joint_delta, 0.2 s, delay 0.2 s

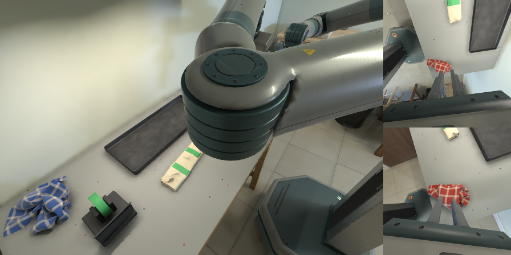R joints 59 37 -80 130 -117 76 28, 433 -39 900, 4 38 -92, 88 -45 -14, 27. L joints 81 58 -74 131 94 -75 -17, 481 177 1075, 8 -40 -91, 100 3 7, 22. Torso joints 773. Base. Camera 252 743 1378, 48 -56 -67, -79 -62 -5

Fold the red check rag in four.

R496363474483461656756500 L395585510455555621327505 B500500500
